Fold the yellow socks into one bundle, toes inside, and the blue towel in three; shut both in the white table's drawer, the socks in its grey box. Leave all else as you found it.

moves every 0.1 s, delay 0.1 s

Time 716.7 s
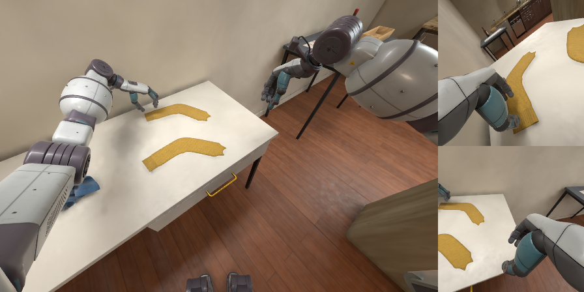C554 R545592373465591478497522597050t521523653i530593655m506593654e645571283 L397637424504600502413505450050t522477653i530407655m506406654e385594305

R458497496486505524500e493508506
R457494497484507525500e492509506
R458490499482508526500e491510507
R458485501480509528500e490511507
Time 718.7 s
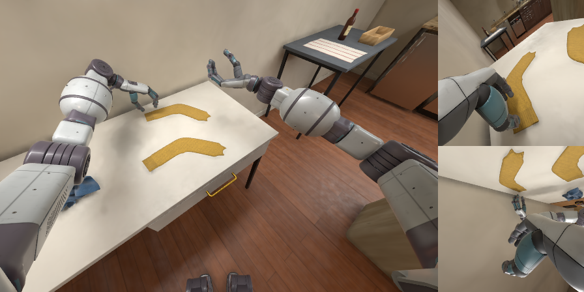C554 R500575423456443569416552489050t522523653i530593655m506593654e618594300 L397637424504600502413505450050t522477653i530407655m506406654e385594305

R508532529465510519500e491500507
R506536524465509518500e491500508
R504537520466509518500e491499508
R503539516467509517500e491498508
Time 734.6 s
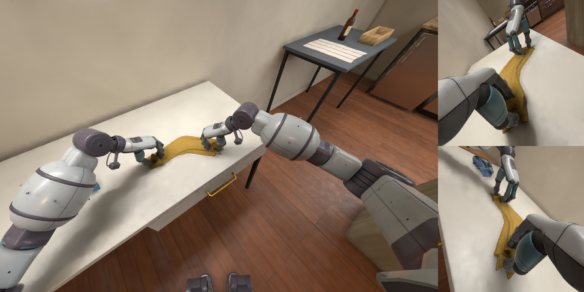C553 R490649360495600502405495530029t521531653i529579655m506581655e613608294 L422649345503600504431505428032t521472654i530419655m506419655e359625226

R498503502t500505500i500492500m500494500 L502505502t501494500i500507500m500505500
R498503502t500505500i500492499m500494500 L502505503t501493500i500507500m500506500
R498503501t500506500i500491499m500494500 Lt501493500i500507500m500506500
R498503501t500506500i500492499m500494499 L501505502t500493499i500508499m500506499
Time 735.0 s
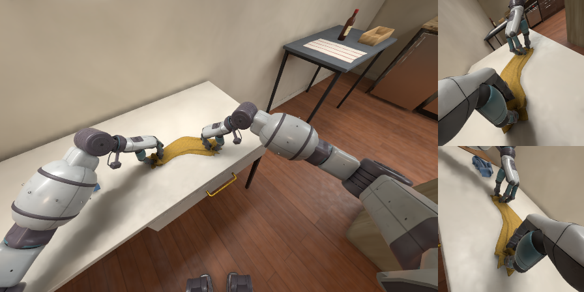C553 R489649361495600502405494529016t521536653i529570656m506574655e612608294 L422649346503600504431505428020t521466654i530426655m506425655e360625226

R498503501t500506500i500493499m500494499 L501505502t500493499i500508499m500506499
Rt500506500i500494499m500494500 L502505502t500494500i500508499m500506500
R498503501t500507500m500495500 L501505502t500495500i500507499
R498503502t500503499m500494500 L501505502t501494500i500506499m500505500
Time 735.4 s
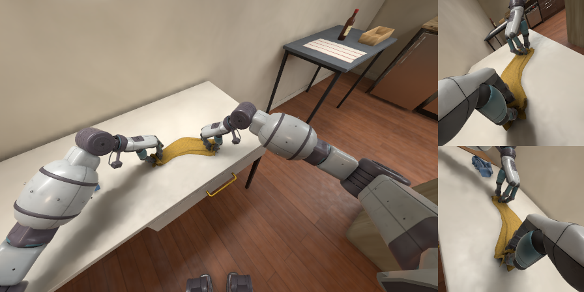C554 R488649361495600502405494530005t521541654i530564655m506568655e611608295 L423649347504600504431506428007t521460653i530434655m506432655e360625227

R498504502t500506498m500498499 L501505502t501499500m500506500
R498503501t502520494i500487495m501494497 L501505503t501496499i500503499m500503499
R498498501t503534488i499479491m501491495 L501501502t502481495i499512496m500505497e503504502
R498491501t505543482i498473487m501487493 L500496501t504467488i498520491m500509494e502502502
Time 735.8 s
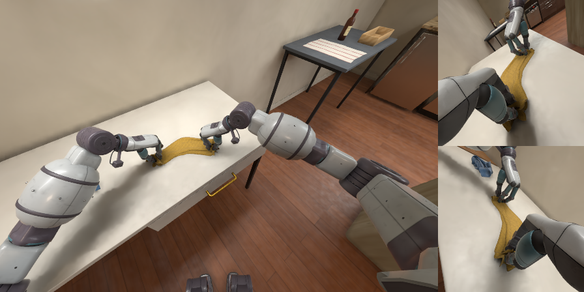C553 R488649361495600502405494530002t521541654i530563655m506565655e610608295 L424649347504600504431506428004t521461654i530437655m506436655e361626228

R492478502 L500495501t505458482i498527487m501512493
R484467502 Li497527487
R475468502
R470473504
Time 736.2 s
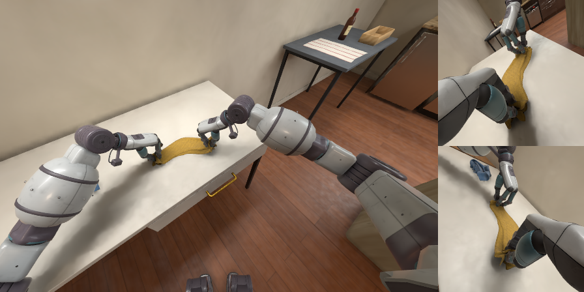C554 R484641361494600501405494530000t521543654i530563655m506565655e608606298 L424647347504600504431506428000t521458654i530437655m507438653e361626228

R464482504 Lt505459482
R461490505
R460501504
R462510504e468504512
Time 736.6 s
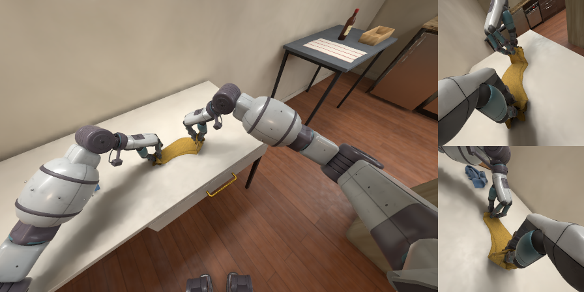C554 R470633363495600501405495530000t521543654i530563655m506565655e596605307 L424648347504600504431506428000t521458654i530437655m507438653e361626228

R468523503
R476527503i498473487
R487521501t503530488i499483493m500494496
R496508500t501509496i500502498m500506499
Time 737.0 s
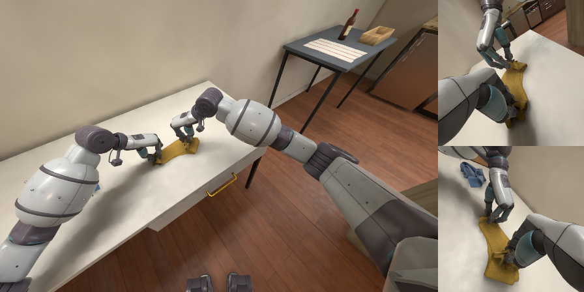C554 R457640365495600501405495530000t521543654i530563655m506565655e584608310 L424648347504600504431506428000t521458654i530437655m507438653e361626228

Rt500494499i499513500m500514500
Rt500491499i498518500m500514500
Rt500489500i499516499m500511500
Rt500495500i500507499m500504500
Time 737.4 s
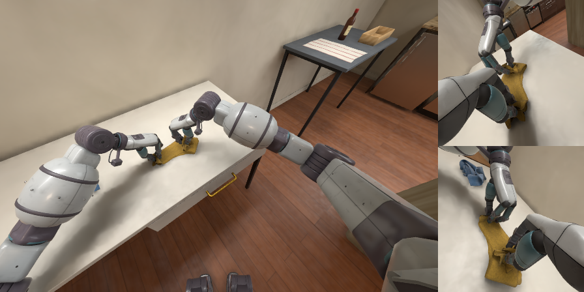C554 R455642365495600501405495530016t522540653i530575655m506577654e583609310 L424647347504600504431506428000t521458654i530437655m507438653e361626228

Rt500499501i500501500
Ri500498500m500499500
Rt500501500i500498500
Ri500499500
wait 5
R503487500t500496500i500504500m500504500
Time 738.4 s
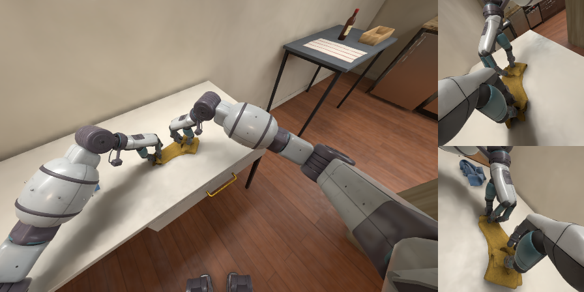C554 R455642365495600501405494530025t522536653i530580654m506581654e583609310 L424648347504600504431506428000t521458654i530437655m507438653e361626228

R508473500t500492500i500508500m500508500
R519468500t500490500i500510500m500510500
R531475497t500491500i500509500m500509500
R542481496
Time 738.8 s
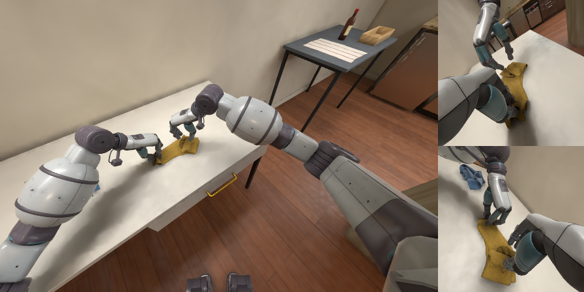C554 R459633365495600502405494530039t521528653i530588654m506588654e587606311 L424648347504600504431506428000t521458654i530437655m507438653e361626228

R548486494
R551491491e545489483
R551493488
R551495486
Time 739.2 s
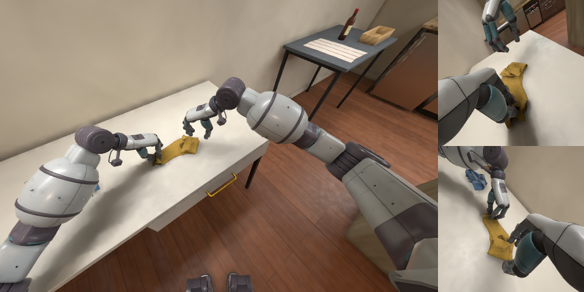C554 R478627362494600502405494530050t521523653i530593654m506593654e603602305 L424648347504600504431506428000t521458654i530437655m507438653e361626228

R547496487
R530497492
R511500497
R500502500499500499500 L499501500
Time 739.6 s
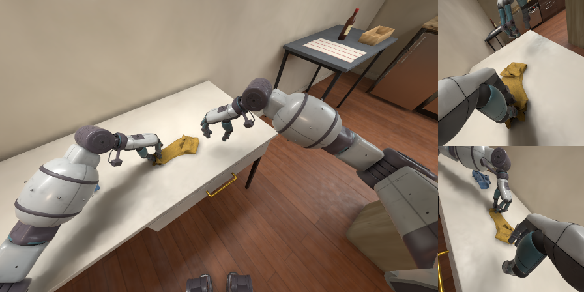C554 R496624357494600502405494530050t521523653i530593654m506593654e619598296 L424647347504600504431506428000t521458654i530437655m507438653e361626228

hold
hold
hold
L506485503500505500500
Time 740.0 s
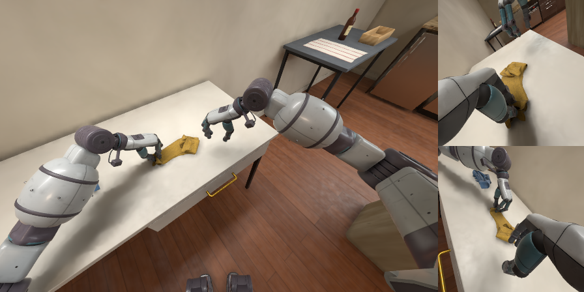C554 R496625357495600501405495530050t521523653i530593654m506593654e619598296 L424648347504600504431506428000t521458654i530437655m507438653e361626228

R500500500 L512470507500511500500
L517464512500513500500
L522469513499513500500
L526473515499512500500m500511495
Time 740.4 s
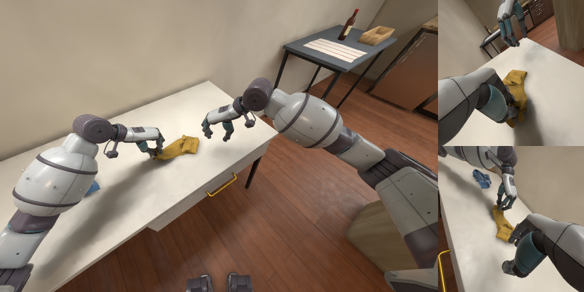C554 R496625357495600501405495530050t521523653i530593654m506593654e619598296 L428638350504600504423506437000t522458654i530437655m507438653e360623237

L529477517500512500500
L532483519500512499500
L534488520500512499500e524502541
L535494520500512499500e526503539
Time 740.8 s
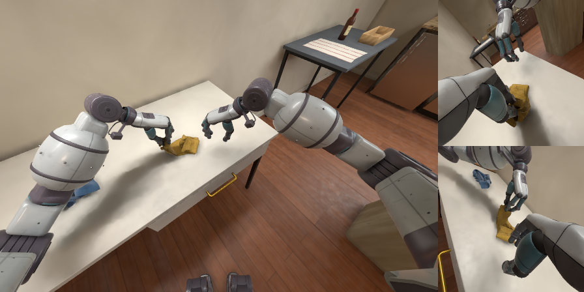C554 R496625357495600501405495530050t521523653i530593654m506593654e619598296 L440628356505600503413505451000t522458654i530437655m507439654e365621255

L535500519500512500500e526502536
L533509518500513500500m500510494
L530515517501514500500
L524524514501515500500
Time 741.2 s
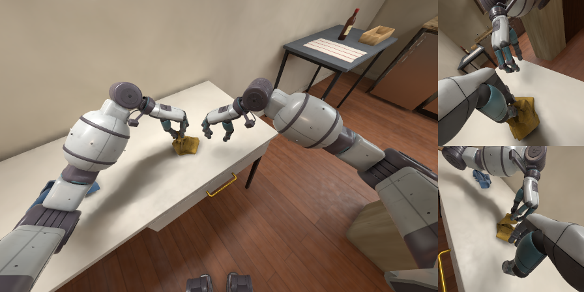C554 R496625357495600501405495530050t521523653i530593654m506593654e619598296 L454628364505600501406505467000t522458654i530437655m506439653e376622270

L519528511500514500500t504459482
L511520507500509499500
hold
hold
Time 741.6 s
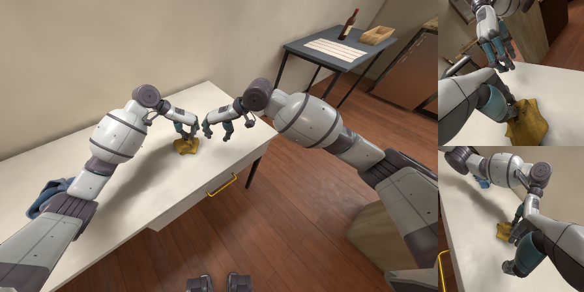C554 R496625357495600501405495530050t521523653i530593654m506593654e619598296 L463638368505600500401505486000t523458654i530437655m505440653e384623276

hold
hold
hold
hold
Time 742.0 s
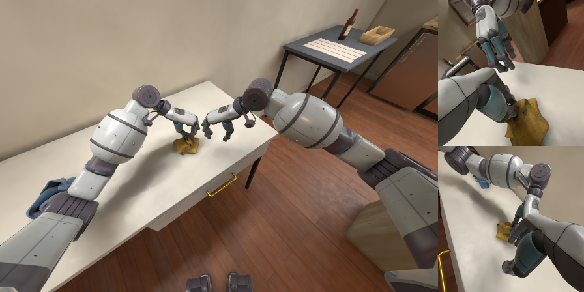C554 R496625357495600501405495530050t521523653i530593654m506593654e619598296 L463638369506600501401506486000t523458654i530437655m505441653e384623277

hold
R505498499499505500500t500503500i500499500m500499500 L502500499
R511496498498510500500t500506500i500495500m500495500 L503500499t502470488i498516493m501502498
R514495498498512501500 L505500499t500490496i499498498m501489501
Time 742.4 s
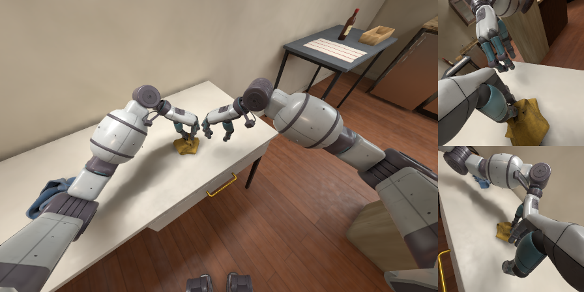C554 R497625356495600501405495532049t521524653i530593654m506593654e620598295 L463638369506600501401506486000t523458654i530437655m505441653e384623276

R514496498498512501500t500504500i500496500m500495500 L505500499t499505499i500485500m501481501
R513496498498512501500m500499500 L504500498t500509500i502482501m500482502
R512496498498512500500t501512497i500492498m500497499 L503500499t500511501i501485499m500487501
R513496497498512500500t500501500i500498500m500499500 L503500499t500505501i501495499m500496501
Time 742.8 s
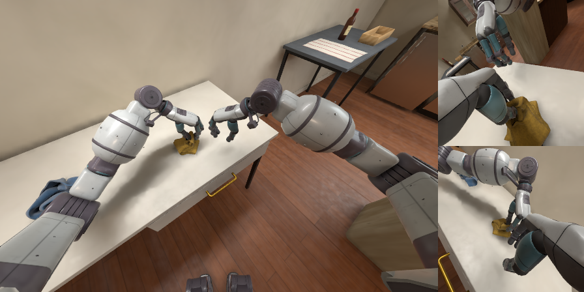C554 R502623356494600499413495548038t522529653i530588654m506588654e625597291 L465638368506600501401506486016t521460653i529423655m506423654e384624277

R513495497498512500500t500506499i500496500m500497500 L505498499t500499500i500502499m500501500
R514495498498514501500t499494502i500503501m500500501 L509488497t500501500i499500500m500499500
R514496498498515501500 L512477495499499500500
R512497498498514500500t500495501 L507474493498496499500t500505500i500496500m500495500
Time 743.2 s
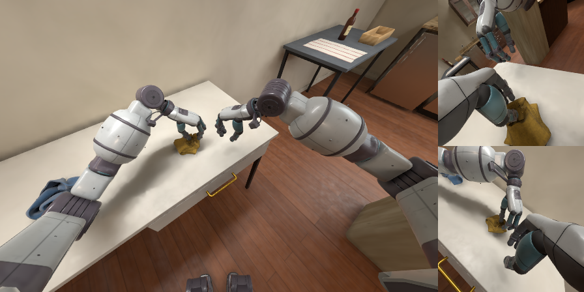C554 R508621354492600497423496564030t522534652i530584654m506586654e629597287 L467636367506600501401506486025t521464653i530419654m506419655e385623277

R509497498498511500500 L497479492497492497500
R505498499499508500500 L486486491495488495500
R503499499499506500500 L478490490494485494500
R502499499499505500500 L475492489493484494500
